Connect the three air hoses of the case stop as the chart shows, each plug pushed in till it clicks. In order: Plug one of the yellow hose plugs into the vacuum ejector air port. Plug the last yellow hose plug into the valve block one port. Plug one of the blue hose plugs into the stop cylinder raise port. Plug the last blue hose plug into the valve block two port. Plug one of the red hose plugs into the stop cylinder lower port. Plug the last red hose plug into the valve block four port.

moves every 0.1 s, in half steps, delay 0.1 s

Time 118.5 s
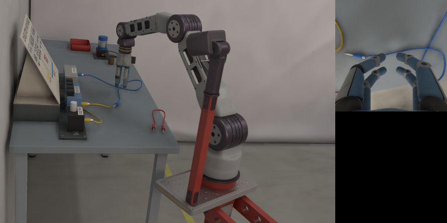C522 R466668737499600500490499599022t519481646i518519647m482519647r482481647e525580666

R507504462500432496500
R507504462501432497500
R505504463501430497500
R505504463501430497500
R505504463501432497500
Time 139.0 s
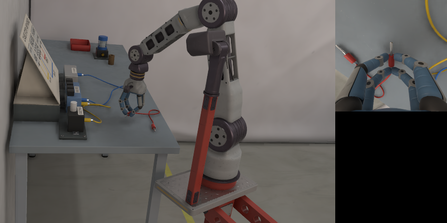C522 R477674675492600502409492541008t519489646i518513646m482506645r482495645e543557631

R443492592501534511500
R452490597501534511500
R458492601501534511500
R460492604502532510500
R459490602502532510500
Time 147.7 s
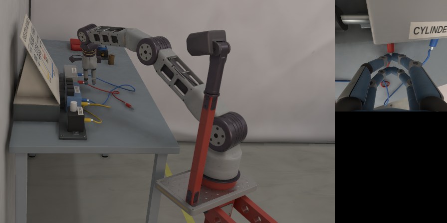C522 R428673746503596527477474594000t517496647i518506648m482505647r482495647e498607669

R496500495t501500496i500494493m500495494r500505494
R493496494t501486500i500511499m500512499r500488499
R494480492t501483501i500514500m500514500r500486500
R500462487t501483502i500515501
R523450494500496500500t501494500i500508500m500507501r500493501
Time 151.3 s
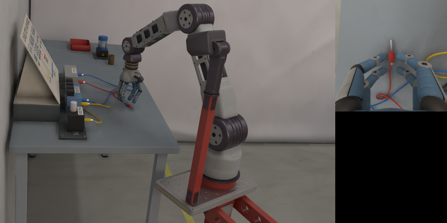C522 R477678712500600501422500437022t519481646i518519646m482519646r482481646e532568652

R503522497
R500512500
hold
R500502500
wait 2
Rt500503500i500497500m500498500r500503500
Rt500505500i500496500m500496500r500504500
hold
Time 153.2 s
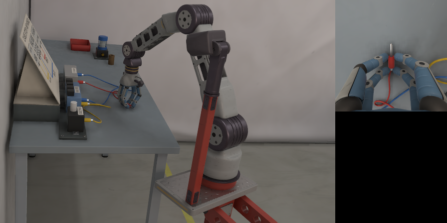C522 R477682711500600500423500437010t519488646i518514646m482510646r482490646e531569653

R500470500m500474486r500526486
R496450502500508500500
R488440503499522498500
R482450504498536496500
R477474506497548497500
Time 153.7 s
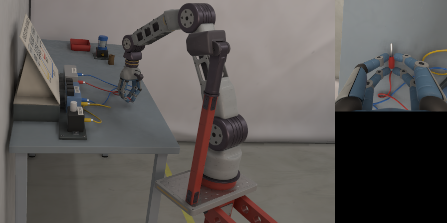C522 R476673711500600500418500443008t519489646i518514646m482510646r482491646e533567650

R475492507495556498500
R475498507496558500500
R475496507496558500500
R474498505496558500500
R472498506496558500500
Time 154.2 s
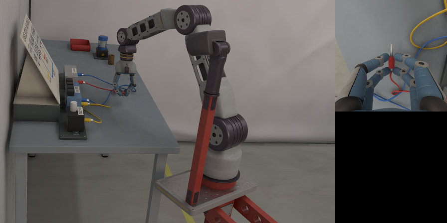C522 R470669713501600495401500489008t519489646i518514646m482510646r482491646e529570653

R474496505496558500500
R475498507496558502500
R475496507497558503500
R475498507495558503500
R474496505495558504500
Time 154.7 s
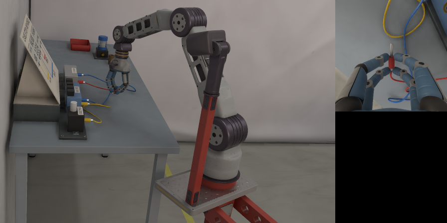C522 R462668715496600492409500542008t519489646i518514646m482510646r482491646e526573656

R474498505497558503500
R474496505497558503500
R474498505497558503500
R476496505498558505500
R465506501498554505500
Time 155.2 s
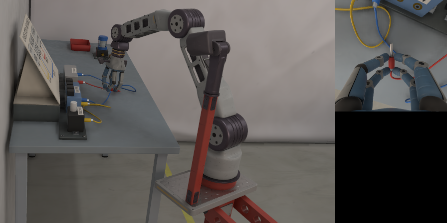C522 R455667716488599492445500583008t519489646i518514646m482510646r482491646e525574657

R452520496500544504500
R448528493499530503500
R457526493501514502500
R473520495
R488508497
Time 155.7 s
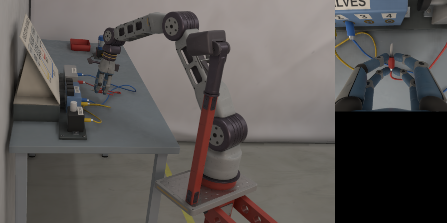C522 R443673715483598496476500597008t519489646i518514646m482510646r482491646e518579658

hold
hold
hold
hold
R492500497500498496500
R485500496502498490500
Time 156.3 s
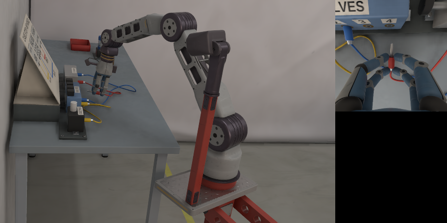C522 R442673715483598496476500597008t519489646i518514646m482509645r482491646e518579658

R477500493504498485500
R475498494503496483500
R474500492503496483500
R475500494504498485500
R477500493
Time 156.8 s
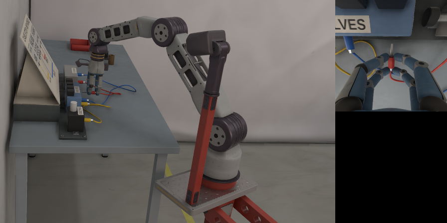C522 R436673713497600499473500596008t519489646i518514646m482509645r482490646e511584658

R480500494501500497500
R482500495
R485500496
R492500497
hold
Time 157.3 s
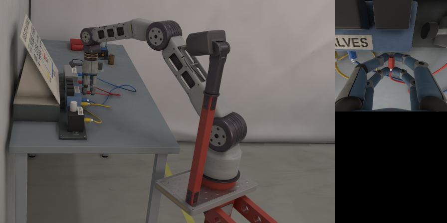C522 R431673712499600500473500596008t519489646i518514646m482509645r482490646e506588658

hold
hold
R493500499
R488498497
R485498496
R483500497
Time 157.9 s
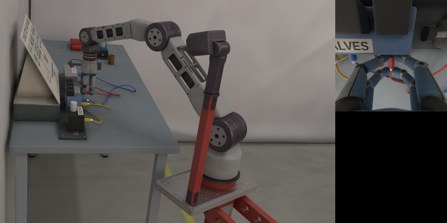C522 R430673711500600500473500596008t519489646i518513646m482509645r482490646e505589658

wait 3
R497498499500500500500t500518491i500474487m500475487
R500498500t500513494i500480491m500483491r500519490
R500500500t500502498i500494498m500497498r500504497
R503500501t500494500i500503500m500507501r500493500
R512500503501500497500t500493500i500505500m500509501r500492500
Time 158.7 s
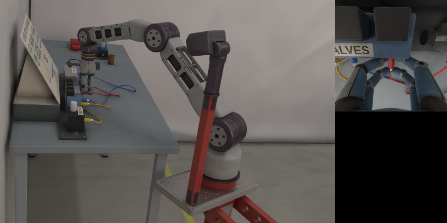C522 R429673711500600500473500596010t519488646i518514646m482510645r482489646e504590658

R527498505502502495500t500494501i500504501m500509502r500492501
R537498509503504492500t500497501i500503501m500505501r500496501
R543500511502504490500t500500501i500501500m500501500r500499500
R535500510502502490500t500501500
R527498507501502493500
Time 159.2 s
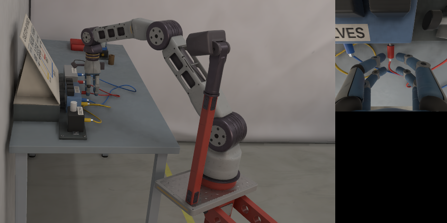C522 R436673713505600501475500597021t519481647i518518647m482519647r482482647e507588658

R515500504
hold
hold
hold
R497500499t500504500i500498500m500497500r500503500
Rt500505500i500496500m500495500r500505500
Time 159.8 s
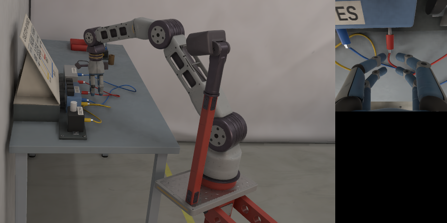C522 R440673714508600502476500597020t519482647i518518646m482518647r482482646e508587658

Rt500505500
Rt500505500i500496500m500495500r500505500
Rt500505500i500496500m500495500r500505500
Rt500506500i500496500m500495500r500505500
Rt500506499i500496500m500495500r500505500
